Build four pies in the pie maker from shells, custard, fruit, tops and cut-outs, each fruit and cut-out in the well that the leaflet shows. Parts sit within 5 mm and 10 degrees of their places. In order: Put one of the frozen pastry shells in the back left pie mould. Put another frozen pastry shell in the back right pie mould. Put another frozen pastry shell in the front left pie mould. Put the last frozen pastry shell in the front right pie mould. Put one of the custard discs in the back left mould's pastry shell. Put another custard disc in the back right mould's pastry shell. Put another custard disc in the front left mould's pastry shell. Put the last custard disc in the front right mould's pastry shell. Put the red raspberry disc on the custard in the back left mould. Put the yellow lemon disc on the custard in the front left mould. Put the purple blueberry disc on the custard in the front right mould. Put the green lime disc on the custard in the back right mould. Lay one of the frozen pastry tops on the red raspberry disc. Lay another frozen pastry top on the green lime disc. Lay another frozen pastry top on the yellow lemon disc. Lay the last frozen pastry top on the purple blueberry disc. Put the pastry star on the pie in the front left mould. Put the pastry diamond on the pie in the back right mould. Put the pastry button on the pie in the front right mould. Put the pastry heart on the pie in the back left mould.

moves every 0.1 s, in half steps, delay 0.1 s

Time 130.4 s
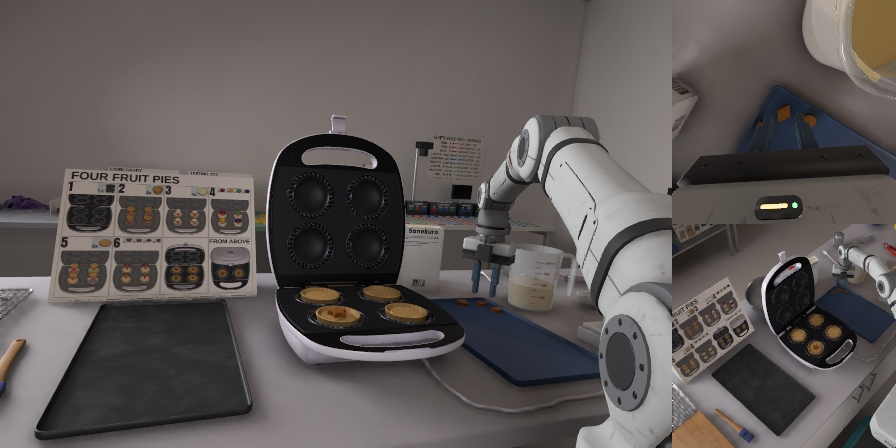C509 R593575500500600500581500442030e581493412

R500528500
R499520498
R499512498
hold
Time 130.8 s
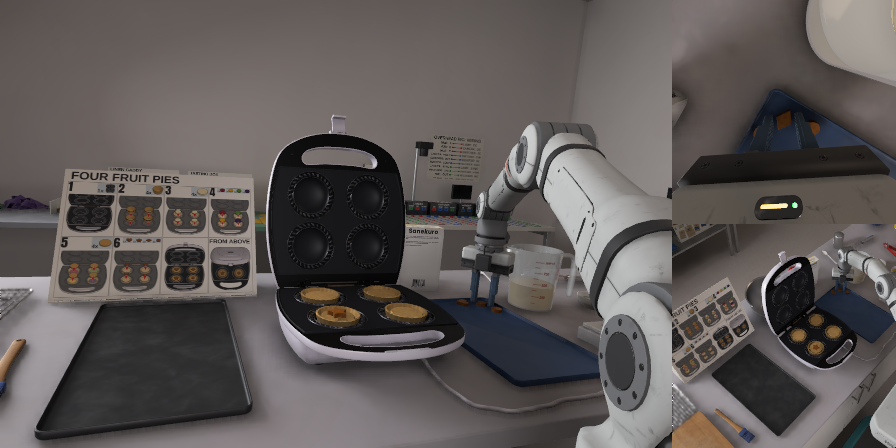C509 R593580500500600500581500442030e581495412

R500502500
R500500500500498500497
hold
R500500500
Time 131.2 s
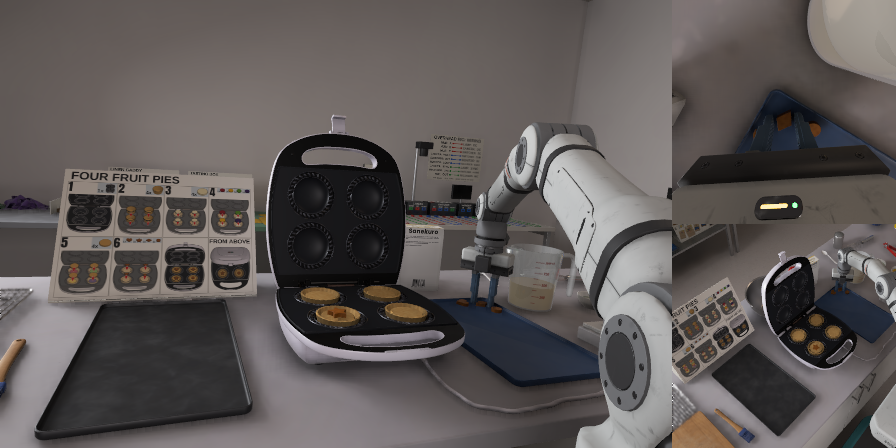C509 R592580501500600500582500442027e581495413

R500500500500500500497
hold
R500500500500500500497
hold
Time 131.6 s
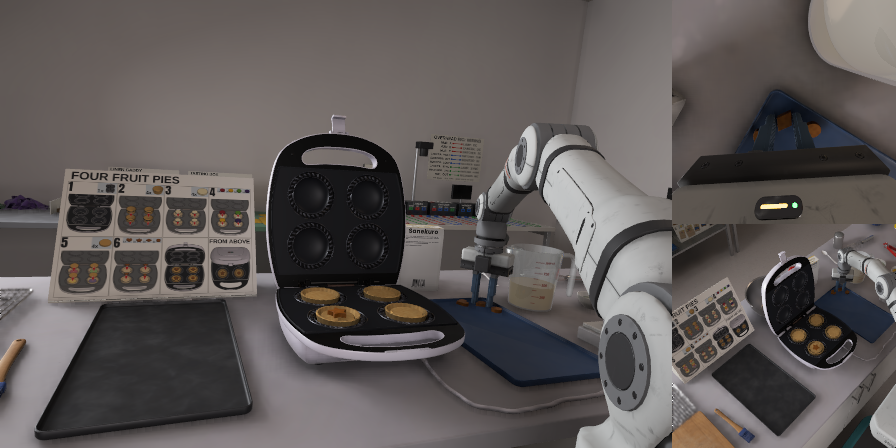C509 R592580501500600500582500443021e581495413

R502500499500500500497
hold
hold
hold
R500498500501500502497
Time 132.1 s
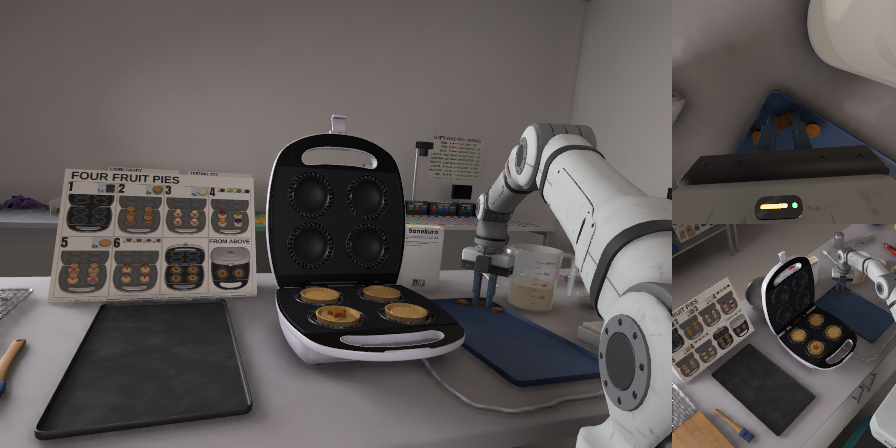C509 R593580501500600500582500443019e581495413

hold
hold
R499500498
hold
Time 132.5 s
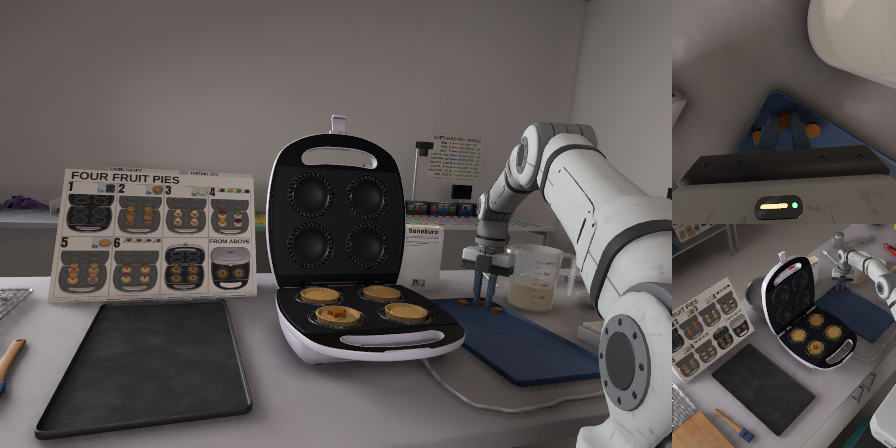C509 R593580501499600500582500443017e581495413

hold
R493482495499500498500
R482466483
R454454461
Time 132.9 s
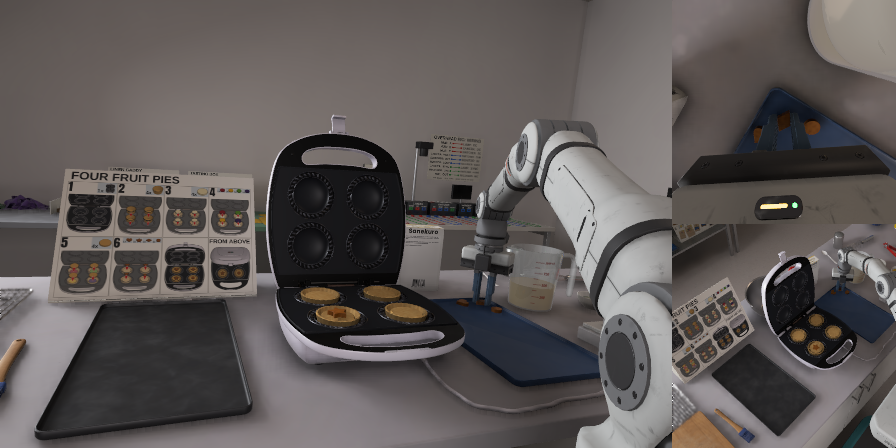C509 R592578500500600500582500442017e581494412

R431454439500502500500
R412456425
R403460416500502500500
R398462416500504500500
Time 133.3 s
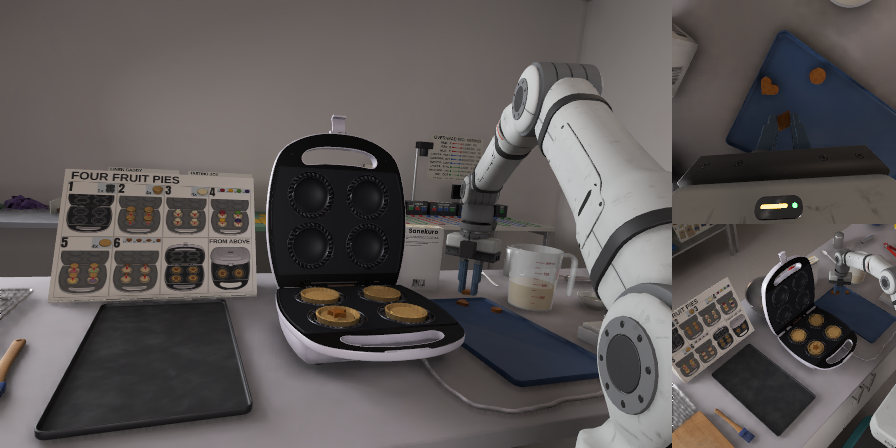C509 R577569486501600500581500442017e574477403

R396462420
R392462426
R389462432498502501500
R382464441498504501500
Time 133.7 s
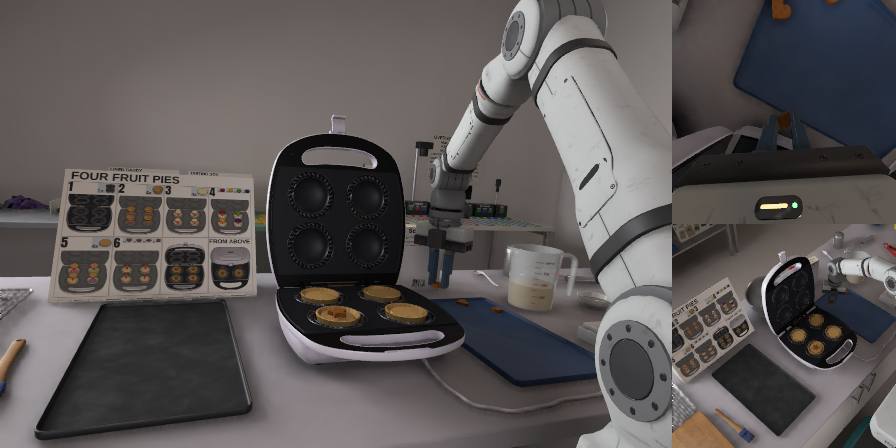C509 R555562470501600501580500440017e564461390

R382470450
R394484459498502501500
R412498468
R443516478
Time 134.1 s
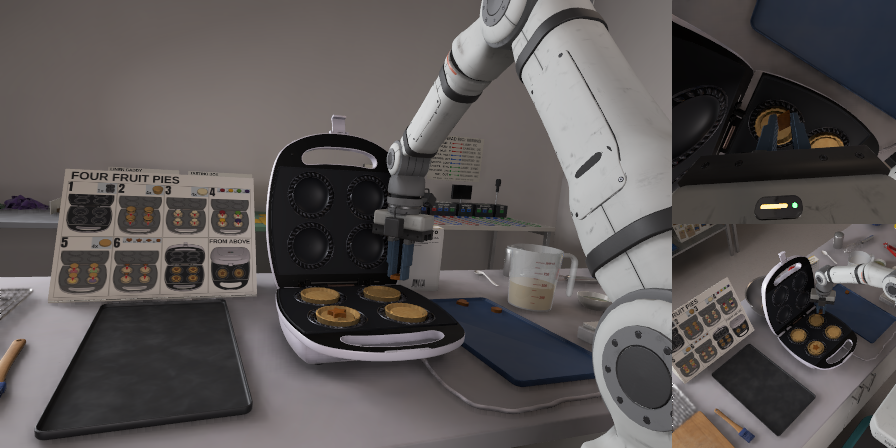C509 R532557459501600500579499439017e554454381

R471526488
R489522497
R498508501500502500500
hold
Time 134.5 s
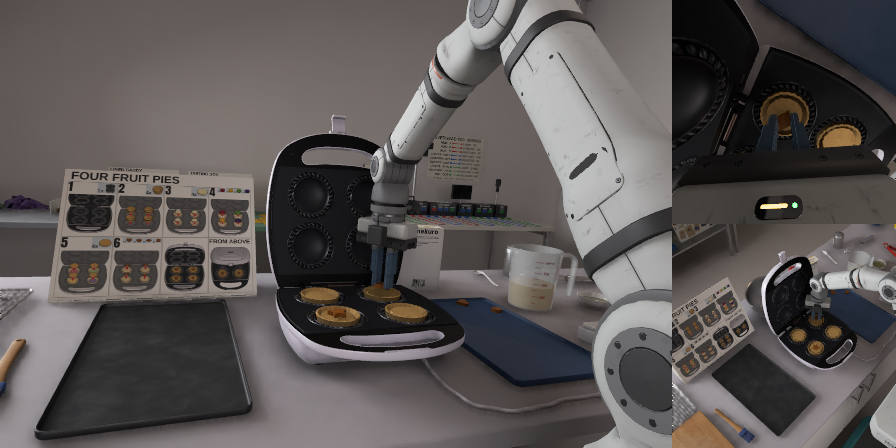C509 R526561457501600500579499439017e550455381

hold
R500500500
hold
R500502500
R502508499501498502500
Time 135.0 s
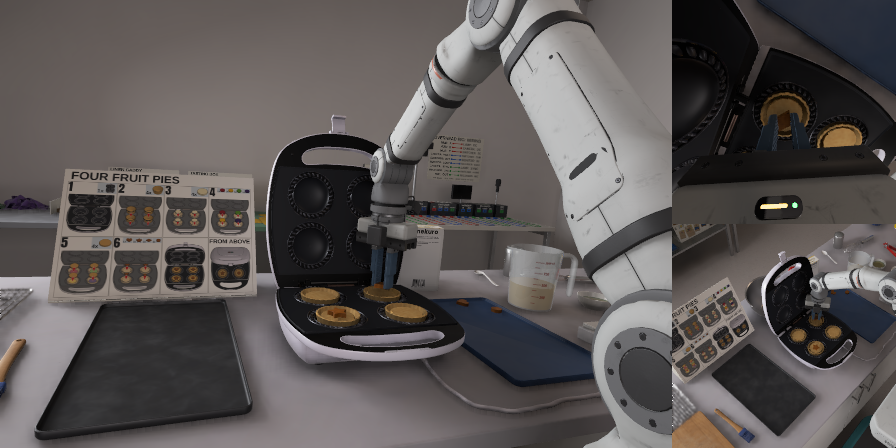C509 R527561457501600500578499438017e550455381

R504512498499498503500
R503510496
R502508499
hold
